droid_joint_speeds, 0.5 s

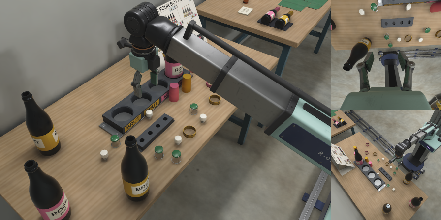R joints -6 108 144 126 0 -108 7, 741 77 333, 0 -1 -100, -2 -100 1, 64. Torso joints 589. Camera 263 581 911, 44 -56 -70, -78 -62 0

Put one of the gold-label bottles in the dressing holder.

[-0.34, 0.01, -0.027, -0.026, 0.00, -0.01, 0.34, 0.33, 0.000]
